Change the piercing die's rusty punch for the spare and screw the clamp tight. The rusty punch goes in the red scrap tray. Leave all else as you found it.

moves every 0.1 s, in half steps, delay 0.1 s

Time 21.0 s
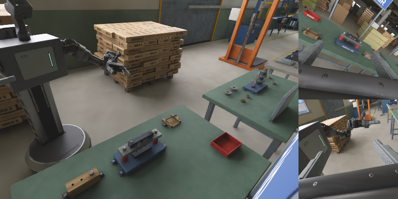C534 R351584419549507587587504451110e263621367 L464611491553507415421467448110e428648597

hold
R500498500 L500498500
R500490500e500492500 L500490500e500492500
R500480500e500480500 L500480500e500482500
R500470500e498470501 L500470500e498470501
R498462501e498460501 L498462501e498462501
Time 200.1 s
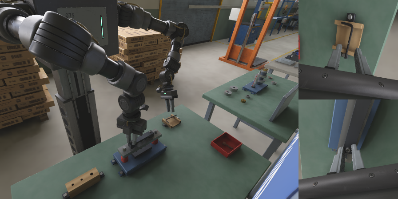C534 R490636375500600500592500461016e455525345 L544652454518586452451550571030e552553535

R500498500500600500500
R497498500500634500500
R500500500500636500500
R500500500500636500500
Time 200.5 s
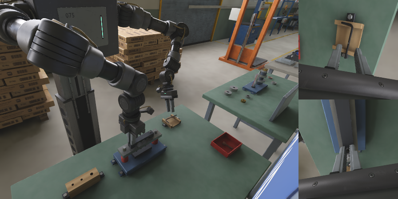C534 R490635376500600500562500421009e453529343 L544652454518586452451550571030e552553535

R502500499500638500500e487530488
R502500499500638500500
R502500499500636500500
R502500499499638498500
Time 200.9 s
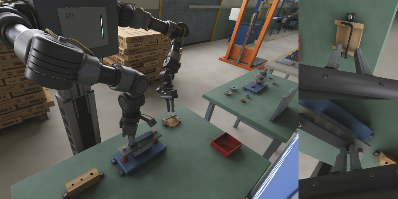C534 R490635376500600500477500403009e451535341 L544652454518586452451550571030e552553535

R502500499499638498500
R500500497500636500500e490524495
R500500497500638500500e500502500
R500500497500638500500
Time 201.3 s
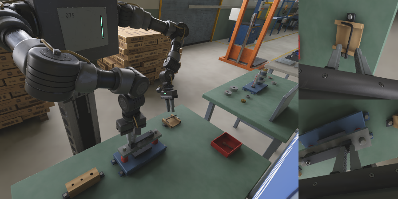C534 R490635376500600500410500457009e449542339 L544652454518586452451550571030e552553535

R500500497498636501500e500496500
R500500500500638500500e501502502
R500500500500634500500e505490503
R501500502500606500500
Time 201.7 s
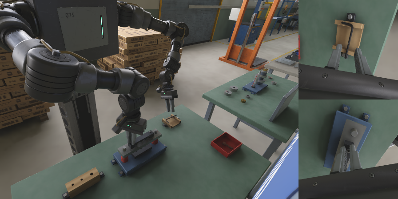C534 R490635375500600500410500543009e449541339 L544652454518586452451550571030e552553535

R500500500500480500500e500502500
hold
hold
hold
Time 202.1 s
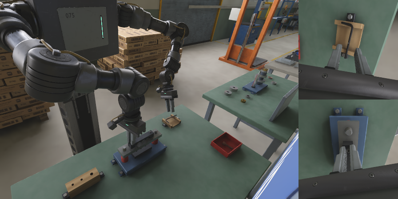C534 R490635375500600500418500557009e449542339 L544652454518586452451550571030e552553535

hold
R500500500500500500515 L500500500500500500484
hold
hold
